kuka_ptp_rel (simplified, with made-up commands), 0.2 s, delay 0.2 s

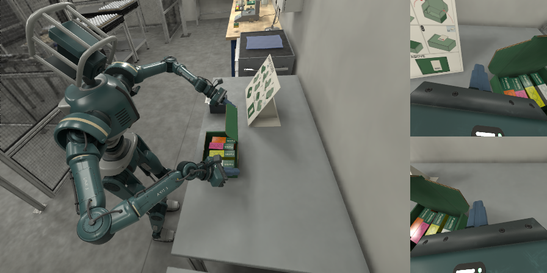R joints 57 63 -68 108 38 -36 43, 589 -243 1051, 81 29 -50, 34 -94 0, 0. L joints 74 54 -86 105 34 -37 51, 606 181 1053, 79 -32 -52, -41 -91 -5, 0. Torso joints 477. Base. Camera 556 -701 1701, -10 71 -69, 99 3 -11

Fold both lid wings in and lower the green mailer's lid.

R: GRIP(0.7)
L: PTP_REL {A1 0.05, A2 -0.09, A3 0.01, A4 -0.09, A5 0.15, A6 -0.13, A7 -0.05}
